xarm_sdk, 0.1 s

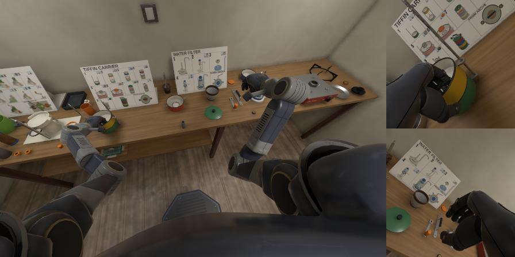R 501 -349 332, 33 -11 -94, 94 2 33, 29, tips 15 25 125, 21 69 125, 4 69 125, -12 69 122, -28 71 109. L 641 431 75, 22 2 -98, -97 6 -22, 27, tips 16 -25 124, 21 -69 126, 3 -67 125, -12 -64 121, -28 -69 109. Base. Camera 102 -14 744, 52 -11 -84, -21 -98 0
right.set_servo_cartesian([500.7, -348.9, 332.1, 160.8, 6.3, 88.8])
right.set_gripper_position(255)
right.move_thumb(15.0, 25.0, 124.5)
right.move_index(21.0, 68.9, 125.4)
right.move_middle(4.1, 68.6, 125.4)
right.move_ring(-12.4, 69.4, 121.7)
right.move_little(-27.5, 71.2, 109.0)
left.set_servo_cartesian([640.7, 430.8, 74.9, -167.5, 1.6, -93.2])
left.set_gripper_position(243)
left.move_thumb(15.6, -25.2, 124.1)
left.move_index(21.0, -68.6, 125.5)
left.move_middle(3.4, -66.5, 124.6)
left.move_ring(-12.0, -64.5, 121.3)
left.move_little(-28.2, -69.5, 109.4)
base.move(0.0, 0.0, 0.0)

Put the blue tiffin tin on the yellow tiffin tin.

right.set_servo_cartesian([500.7, -348.8, 332.2, 160.8, 6.3, 88.8])
right.set_gripper_position(253)
right.move_index(20.9, 69.1, 124.7)
right.move_middle(4.1, 68.5, 125.4)
right.move_ring(-12.5, 69.4, 121.8)
right.move_little(-27.5, 71.1, 109.0)
left.set_servo_cartesian([640.6, 430.3, 83.0, -167.6, 1.6, -93.2])
left.set_gripper_position(242)
left.move_thumb(15.4, -25.4, 124.3)
left.move_index(20.9, -68.6, 125.8)
left.move_middle(4.4, -67.5, 125.6)
left.move_ring(-12.0, -68.0, 121.6)
left.move_little(-27.2, -70.5, 109.4)
